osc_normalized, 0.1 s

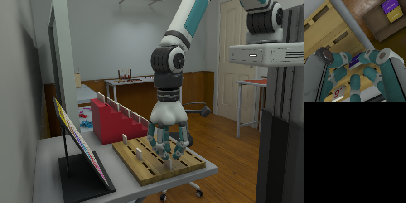R 520 381 49, 0 0 -100, 93 36 0, 30, tips 0 -23 147, 22 -7 146, 13 19 147, -13 19 147, -22 -7 146. Camera 596 968 324, -5 -98 -22, -100 6 -3

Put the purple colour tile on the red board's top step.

[-0.001, 0.000, -0.011, 0.000, 0.000, 0.000, 0.63, 0.000, 0.000, 0.000, 0.000, 0.000, 0.000, 0.000, 0.000, 0.000, 0.000, 0.000, 0.000, 0.000, 0.000, 0.000]
